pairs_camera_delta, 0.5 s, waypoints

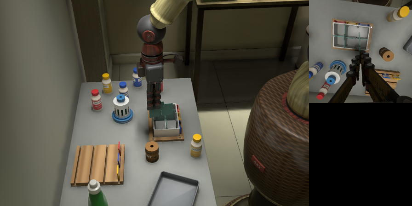R -4 2 1160, 2 75 66, 20 64 -74, 2. Base. Camera 914, -2 -75 -66

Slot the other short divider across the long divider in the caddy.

position x=+16 y=+2 z=+29 rotation rx=+0.3 ry=+6.7 rz=+6.0 grip=-2 | base forward=+0 left=+0 turn_left=+0.0
